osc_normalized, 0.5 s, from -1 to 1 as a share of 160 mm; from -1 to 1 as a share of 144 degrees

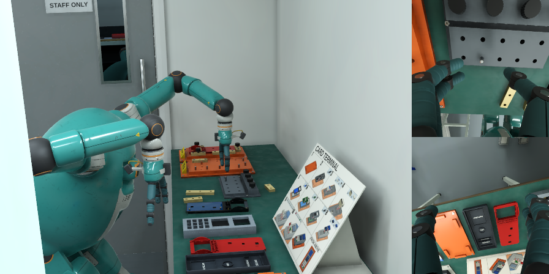R 326 -368 171, 0 1 -100, 0 100 1, 126, tips 0 -75 146, 12 74 147, -12 74 147. L 463 300 86, 0 0 -100, 19 -98 0, 60, tips 0 45 146, 12 -33 147, -12 -32 147. Base. Camera 640 -1674 720, -12 96 -25, 99 12 -4

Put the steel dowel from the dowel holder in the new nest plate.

[0.000, 0.000, 0.000, 0.000, 0.000, 0.000, -1.00, 0.000, 0.000, 0.000, 0.000, 0.000, 0.000, 0.000, 0.000, 0.000, 0.000, 0.000, 0.000, 0.000, 0.000, 0.000, 0.59, 0.000, -0.110, 0.000, 0.000, 0.067, 0.001, 0.000, 0.061, 0.001, 0.000, 0.000, 0.000]
